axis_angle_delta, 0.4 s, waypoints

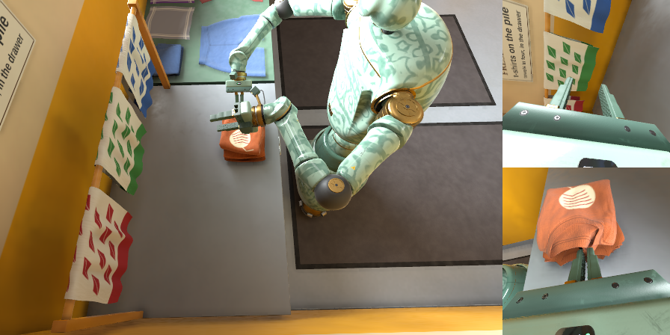R 528 -69 858, 4 82 -57, 100 -5 0, 6. L 601 171 1123, 97 -5 -25, -25 1 -97, 49. Base. Camera 524 683 1896, -2 -41 -91, -100 7 -1

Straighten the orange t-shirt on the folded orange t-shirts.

right position: 0.8 -0.5 0.0; rotation: -0.02 0.16 -0.99 0.2; gripper: 0.7
base: 0.0 0.0 0.0
